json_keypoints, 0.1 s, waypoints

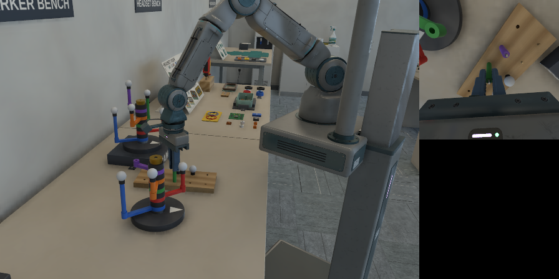R 334 451 75, 0 -1 -100, 96 -28 0, 11. Base. Camera -360 1142 563, 58 -72 -37, -77 -63 3
{"arm": {"points": [334.4, 451.7, 195.1, 319.1, 455.0, 75.1, 348.5, 446.3, 75.1]}, "base": [0.0, 0.0, 0.000]}

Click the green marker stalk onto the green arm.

{"arm": {"points": [334.5, 451.3, 197.9, 324.0, 453.8, 77.9, 343.6, 448.0, 77.9]}}
